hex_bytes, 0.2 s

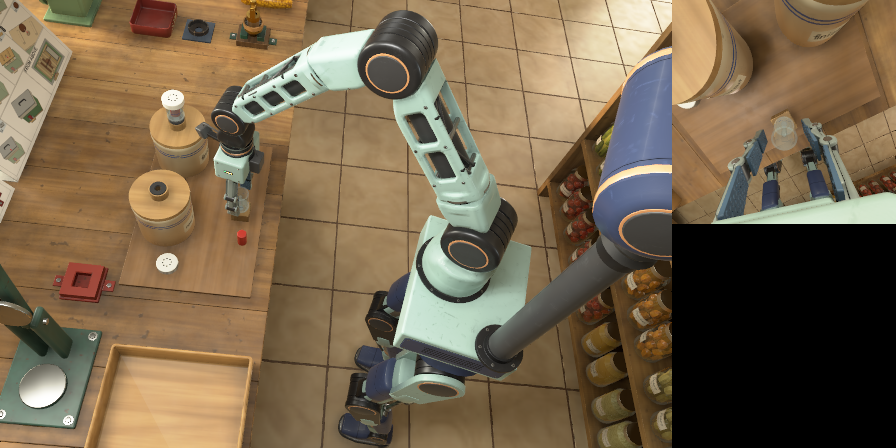R -84 1057 669, 0 100 1, 28 -1 96, 62. Base. Camera 1147, 11 86 50, 99 -12 0

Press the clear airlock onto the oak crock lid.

800801805800800800D68800800800
